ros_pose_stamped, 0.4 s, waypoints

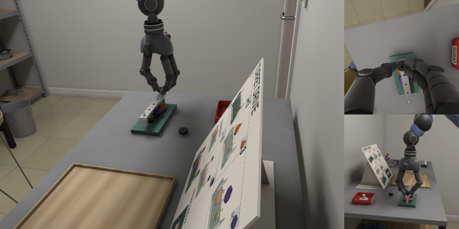R 760 85 907, 1 -1 -100, 83 -56 1, 16, tips 0 -21 176, 15 17 178, -15 18 178. Base. Camera 796 -805 1282, -1 88 -48, 100 -4 -8
pose: {position: {x: 0.7604, y: 0.0849, z: 0.9074}, orientation: {x: 0.882, y: 0.471, z: 0.001, w: 0.004}}
gripper: {position: 0.0158}
thumb: {thumb_x: 0.0000, thumb_y: -0.0211, thumb_z: 0.1760}
index: {index_x: 0.0152, index_y: 0.0165, index_z: 0.1781}
middle: {middle_x: -0.0152, middle_y: 0.0179, middle_z: 0.1779}
base: {forward: 0.0000, left: 0.0000, turn_left: 0.000}

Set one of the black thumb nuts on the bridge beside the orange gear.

pose: {position: {x: 0.7598, y: 0.0857, z: 0.9051}, orientation: {x: 0.886, y: 0.464, z: 0.001, w: 0.004}}
gripper: {position: 0.0011}
thumb: {thumb_x: 0.0000, thumb_y: -0.0107, thumb_z: 0.1722}
index: {index_x: 0.0152, index_y: 0.0079, index_z: 0.1748}
middle: {middle_x: -0.0152, middle_y: 0.0110, middle_z: 0.1754}
